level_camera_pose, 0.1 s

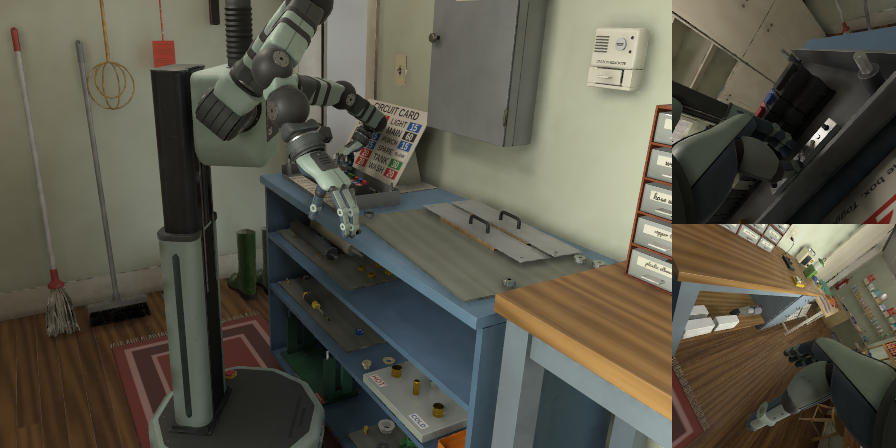R -1 318 906, 0 100 0, 70 0 -71, 81, tips 13 -10 103, 18 89 104, 3 90 105, -11 90 102. L 37 529 2060, -3 100 -6, 91 5 42, 13, tips 12 -24 105, 21 -50 105, 6 -50 106, -8 -35 47. Base. Camera 566, 0 33 94, 100 -1 0
R500579476500600500570500429081t500500500i500500500m500500500r500500500 L509632765497600494591505542013t500500500i500500500m500500500r500500500 B500500500

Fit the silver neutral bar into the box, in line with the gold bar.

L509627765497600494591505542016t500500499i500499500m500496499r500501503
